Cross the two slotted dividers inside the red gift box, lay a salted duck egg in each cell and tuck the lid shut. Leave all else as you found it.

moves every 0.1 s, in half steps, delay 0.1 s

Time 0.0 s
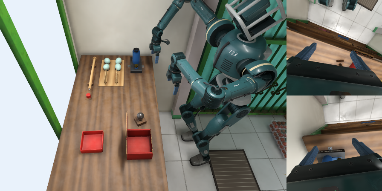C548 R531737560500600500519500402110e576628587 L551719468499600500519500402110e582664399

hold
B501500504
B505500513
B510500526
B515501540
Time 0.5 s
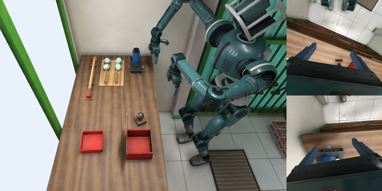C548 R527737555500600500523500403110e571628584 L550719463499600500523500403110e584664396

B519501551
B522501560
B524502567
B525502572
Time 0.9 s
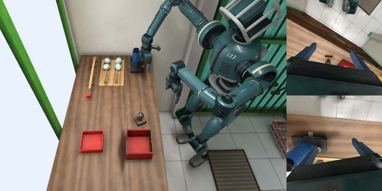C548 R511737533500600500537500407110e554628571 L548719446499600500538500407110e590664387

B526502574
B526502573
B526502570
B524502564
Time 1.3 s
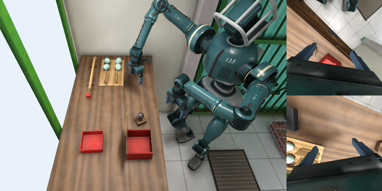C548 R495737497501600500557500418110e528629543 L551719420499600500557500418110e605664372

B521502558
B517501549
B513500537
B508500524
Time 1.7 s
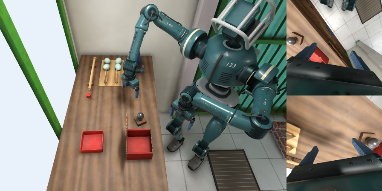C548 R488737468501600500570500428110e512629517 L556719402499600500570501429110e619664363

B504500510
hold
hold
hold
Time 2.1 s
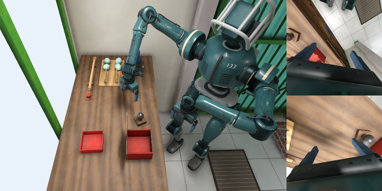C548 R488737463501600500572500431110e509628511 L557719399499600500572500431110e622664361

hold
R491484543500486500460e500508564 L495502509515486492460
R482468585500470500460e508512616 L491504518533472486460
R478466601500466500460 L490504524538468484460
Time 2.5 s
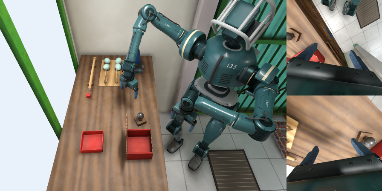C548 R485733472500600500579500439097e510630524 L556720400504599512579504439096e621667361

R480470601502464501460 L488504523538468484460
R481478599503464499460 L487504520538468484460
R478486601503464499460e536516585 L487502520538468484462
R479492602500464500466e538510568 L487502520538468484500
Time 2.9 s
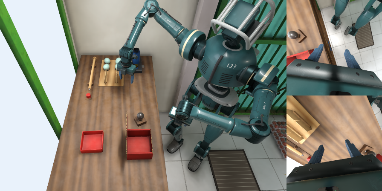C548 R481729491500600500591500459065e515633542 L554721405509592538591508459064e620672362

R479498602502466501500e538504557 L485502519536468483500
R478504604503466499500e534502543 L485500519536468483500
R477512606503464499500 L484500521538468484500
R476516608502464501500 L483500518539466482500
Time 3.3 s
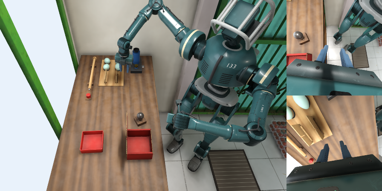C548 R476729516501600499599499488036e524635557 L550721410506573568599503488040e621682362

R479518598502468501500 L483498516538466484500
R489512560502480501500 L483498516538468484500
R496504520 L480498516538468484500
L481498515538468484500
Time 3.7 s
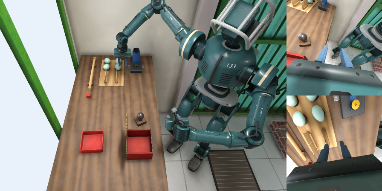C548 R473732529500600499600500504036e527636561 L547720413496553584599492509040e623689363

L481498515538468484500
L479498514538468484500
L480498512538468484500
L481500510539468482500
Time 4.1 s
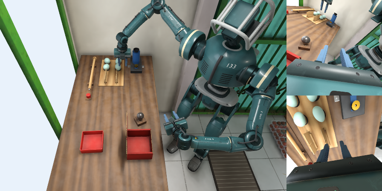C548 R473732529500600500600500504036e527636561 L542720416479529594592474528040e628699364

L478498511539466482500
L479498509536466483500
L480498508536468483500e532536513
L478500507538468484500e531536514
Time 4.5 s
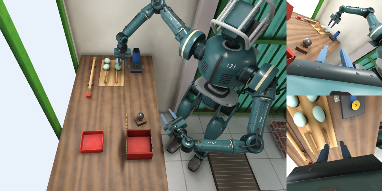C548 R473732529500600500600500504036e527636561 L538720418458506591579453540040e635708367

L478500507538468484500
L479500505538468484500
L482500504535470485500
L489502503521480491500
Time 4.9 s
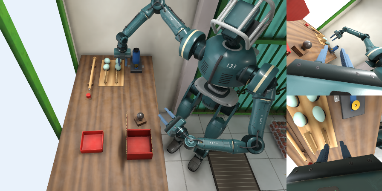C548 R473732529500600500600500504036e527636561 L533720419437488577562432540040e641717371

hold
L498500499
hold
hold
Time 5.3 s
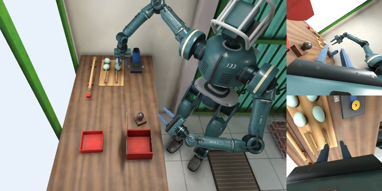C548 R473732529500600500600500504036e527636561 L532720419432485572557428539040e644720373

hold
hold
hold
L499500502
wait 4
Re504524518
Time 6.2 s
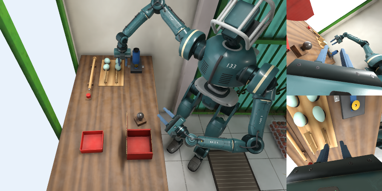C548 R473732529500600500600500504036e527636561 L532720420432485572558429540040e643720373

Re507538529
Re508540527
Re507540524
Re505540521
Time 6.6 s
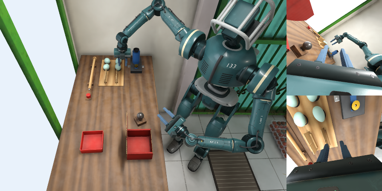C548 R473732529500600500600500504036e529642566 L532720420432485572558429540040e643720373

Re505534516
Re504532514
Re504534514
R501500498e502530510
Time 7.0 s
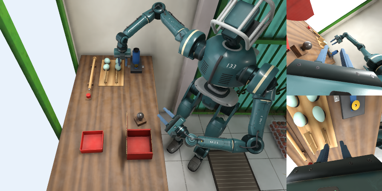C548 R473732529500600500600500504036e531652571 L532720420432485572558428539040e643720373

Re503532511
Re502530508
Re502526505
R500502500501500498500e500530504
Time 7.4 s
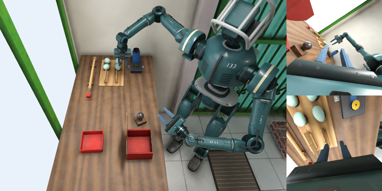C548 R473732529500600500600500504036e531658573 L532720420432485572558428539040e643720373

R500500500e502528505
Re505528507
Re505528507 L502500501
Re501526503
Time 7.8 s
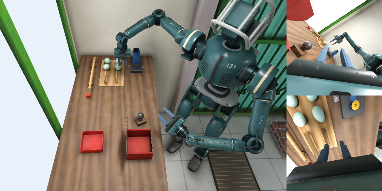C548 R473732529500600500600500504036e532664574 L532720420432485572558429540040e643720373

Re501522503 L500500500
Re504526502 Le500502500
Re504528502 Le502500501
Re503528499
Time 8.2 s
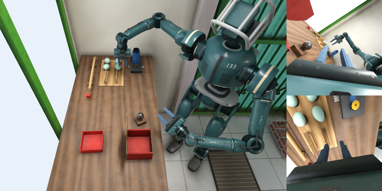C548 R473732529500600500600500504036e532670574 L532720420432485572558429540040e644720373

Re504524502
hold
hold
hold
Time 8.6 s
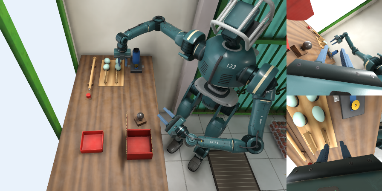C548 R473732529500600500600500504036e533673574 L532720420432485572558428539040e644721373

hold
R471518491
R445538484
R446546482
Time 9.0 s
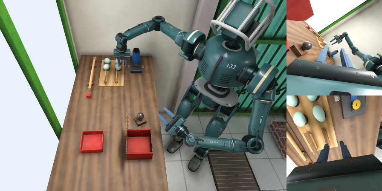C548 R469734528500600500600500504036e527672571 L532720420432485572558429540040e644721373

R459546487
R476546494
R489546499
R498542499
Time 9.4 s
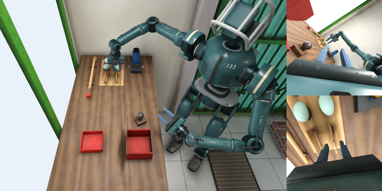C548 R461743526501600500600499504036e522671566 L532720420432485572558428540040e644721373

R500538500
R500532500
R502528501
R500516500
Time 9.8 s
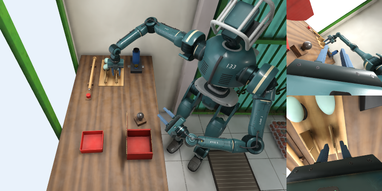C548 R461753526501600500600499504036e520671564 L532720420432485572558428540040e644721373

hold
hold
R500500500500500500464
hold
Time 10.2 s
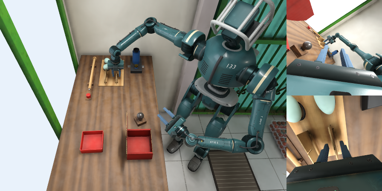C548 R461754526500600500600500504036e519671563 L532720420432485572558429540040e644721373

hold
hold
hold
hold
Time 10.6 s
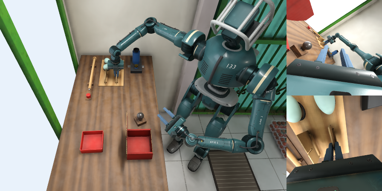C548 R461754526500600500600500504003e519671563 L532720420432485572558429540040e644721373

hold
hold
R500488500
R500472500
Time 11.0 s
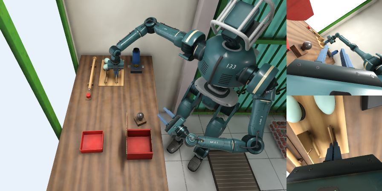C548 R461754526501600500600499504002e519671563 L532720420432485572558428540040e644721373

R500456500
R501444498
R503434495
R510432485497500496500
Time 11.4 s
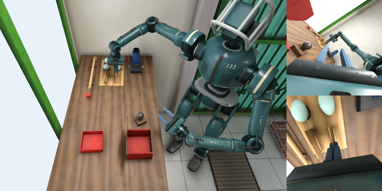C548 R461743525500600500600500504002e522671566 L532720420432485572558429539040e644721373

R522444467492498489500
R535460444490498481500
R548476423485496476500
R557486410483496473500
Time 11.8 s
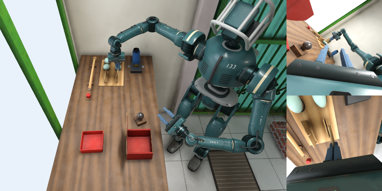C548 R467732516510599494599490505002e522671566 L532720420432485572558429540040e644721373

R561488408484496471500
R561488408484496471500
R560488405481496472500e473492470
R560486405481498472500e472490467
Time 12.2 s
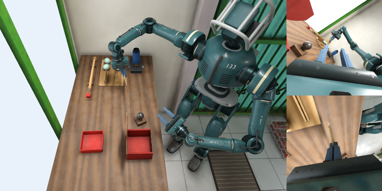C548 R482729493534592481594468512002e515669558 L532720420432485572558428540040e644720373

R561486408482498470500e472490463 Le499498502
R561488408482496470500e475494462
R558484409481496472500e473496456
R558486409481496472500e475496453
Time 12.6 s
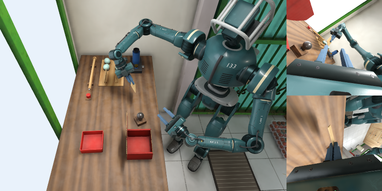C548 R494726475551581472586452519002e510668552 L532720420432485572558428539040e644720373

R558486409481498472500
R559484407481498472500
R559484407481496472500
R558484409481496472500
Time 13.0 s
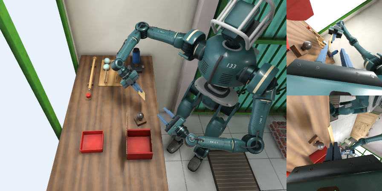C548 R508722455568564464573438529002e504668541 L532720420432485572558428540040e644720373

R558484409483498473500
R552484415485498474500
R533490447489498483500
hold
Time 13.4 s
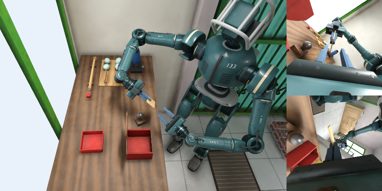C548 R520719436581543460558428539002e499673526 L532720420432485572558428539040e644720373

hold
hold
hold
L486500513
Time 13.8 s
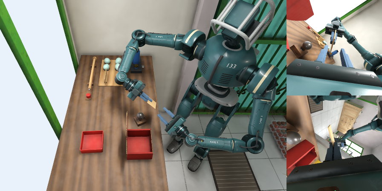C548 R520719436581543459558428539002e499673526 L532720420432485572558429540040e644720373

L473498524
L472496528499500502500
L472498526
L476500524
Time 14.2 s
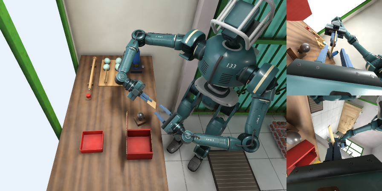C548 R520719436581543459558428539002e499673526 L527719425432485572558429540040e639721375

L480498521
L482496520
L484496517
L490498510
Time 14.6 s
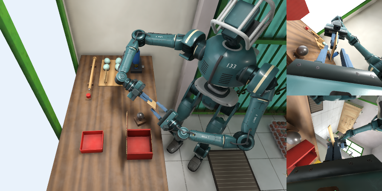C548 R520719436581543459558428539002e499673526 L522719429432485572558429540040e634721378

hold
hold
L501500498500500500460
hold
L500498500
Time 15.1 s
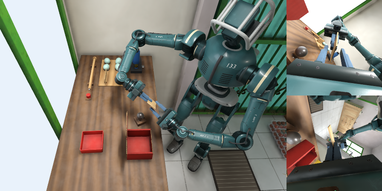C548 R520719436581543459558428539002e499673526 L521719430432485572558429540036e633721378

hold
L500500500
hold
R498500499
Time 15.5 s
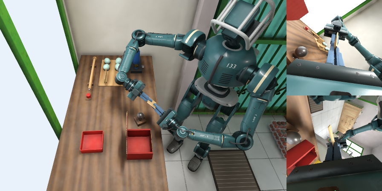C548 R520719436581543459558428539002e499673526 L521718430432485572558429540003e633721378

hold
hold
R500500500500502500522
hold
hold
